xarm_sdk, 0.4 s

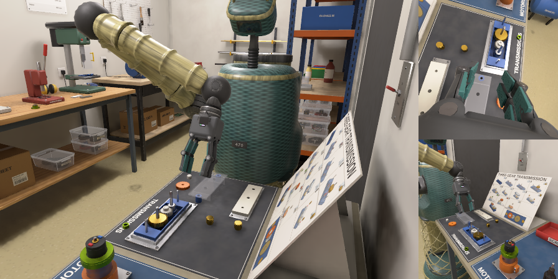R 550 -26 98, 51 -5 -86, -11 -99 -1, 52. Camera 1208 270 429, -88 -35 -32, -37 93 1
arm.set_servo_cartesian([550.0, -25.9, 97.6, -179.6, -31.0, -6.3])
arm.set_gripper_position(395)

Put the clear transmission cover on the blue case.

arm.set_servo_cartesian([505.4, -12.4, 67.6, -179.8, -21.8, -3.0])
arm.set_gripper_position(623)
